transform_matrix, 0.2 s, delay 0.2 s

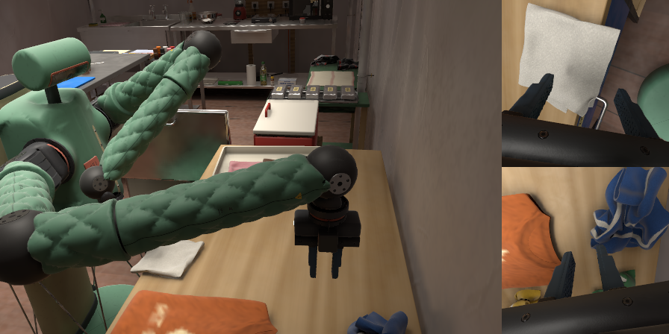R 858 -568 222, -1 0 -100, 100 0 -1, 29. L 379 -281 51, 44 -4 -90, -89 8 -44, 79. Base. Camera 799 -1165 746, -10 88 -46, 99 9 -4
right matrix: 0.002 1.000 -0.006 0.858 1.000 -0.002 0.003 -0.568 0.003 -0.006 -1.000 0.222; gripper: 0.029
left matrix: -0.091 -0.894 0.438 0.379 -0.996 0.081 -0.040 -0.281 0.000 -0.440 -0.898 0.051; gripper: 0.079
base: 0.000 0.000 0.000

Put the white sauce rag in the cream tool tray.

right matrix: 0.002 1.000 -0.006 0.858 1.000 -0.001 0.004 -0.569 0.004 -0.006 -1.000 0.222
left matrix: -0.092 -0.878 0.470 0.378 -0.996 0.077 -0.051 -0.282 0.008 -0.473 -0.881 0.047; gripper: 0.075
